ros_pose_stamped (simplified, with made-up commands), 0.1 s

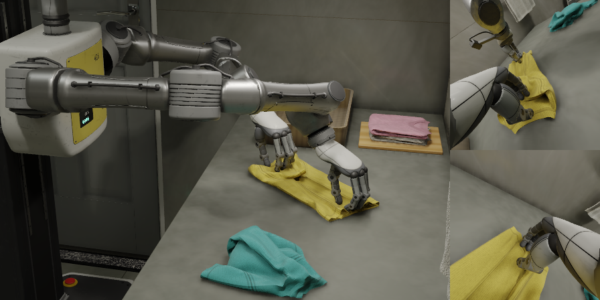R 778 -77 18, 2 -2 -100, 89 -45 3, 24, tips 15 31 134, 25 71 135, 6 71 135, -11 66 131. L 580 92 20, 11 -9 -99, -79 59 -14, 29, tips 15 -28 134, 25 -74 135, 6 -73 135, -11 -74 131. Base. Camera 794 -1502 726, -19 90 -38, 98 21 0
right_pose: {position: {x: 0.7782, y: -0.0774, z: 0.0179}, orientation: {x: 0.852, y: 0.523, z: 0.004, w: 0.014}}
right_gripper: {position: 0.0242}
right_thumb: {thumb_x: 0.0153, thumb_y: 0.0308, thumb_z: 0.1341}
right_index: {index_x: 0.0248, index_y: 0.0714, index_z: 0.1350}
right_middle: {middle_x: 0.0064, middle_y: 0.0708, middle_z: 0.1348}
right_ring: {ring_x: -0.0111, ring_y: 0.0665, ring_z: 0.1311}
left_pose: {position: {x: 0.5804, y: 0.0918, z: 0.0196}, orientation: {x: -0.446, y: 0.892, z: -0.064, w: 0.032}}
left_gripper: {position: 0.0290}
left_thumb: {thumb_x: 0.0149, thumb_y: -0.0284, thumb_z: 0.1340}
left_index: {index_x: 0.0245, index_y: -0.0738, index_z: 0.1354}
left_middle: {middle_x: 0.0064, middle_y: -0.0735, middle_z: 0.1351}
left_ring: {ring_x: -0.0114, ring_y: -0.0745, ring_z: 0.1315}
base: {forward: 0.0000, left: 0.0000, turn_left: 0.000}

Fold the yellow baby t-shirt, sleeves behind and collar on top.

right_pose: {position: {x: 0.7862, y: -0.0658, z: 0.0158}, orientation: {x: 0.824, y: 0.567, z: 0.005, w: 0.010}}
right_gripper: {position: 0.0246}
right_thumb: {thumb_x: 0.0156, thumb_y: 0.0308, thumb_z: 0.1341}
right_index: {index_x: 0.0248, index_y: 0.0710, index_z: 0.1350}
right_middle: {middle_x: 0.0065, middle_y: 0.0712, middle_z: 0.1350}
right_ring: {ring_x: -0.0111, ring_y: 0.0664, ring_z: 0.1312}
left_pose: {position: {x: 0.5710, y: 0.0792, z: 0.0177}, orientation: {x: -0.495, y: 0.866, z: -0.062, w: 0.035}}
left_gripper: {position: 0.0301}
left_thumb: {thumb_x: 0.0146, thumb_y: -0.0275, thumb_z: 0.1343}
left_index: {index_x: 0.0253, index_y: -0.0737, index_z: 0.1349}
left_middle: {middle_x: 0.0064, middle_y: -0.0735, middle_z: 0.1361}
left_ring: {ring_x: -0.0114, ring_y: -0.0747, ring_z: 0.1315}
base: {forward: 0.0000, left: 0.0002, turn_left: 0.000}
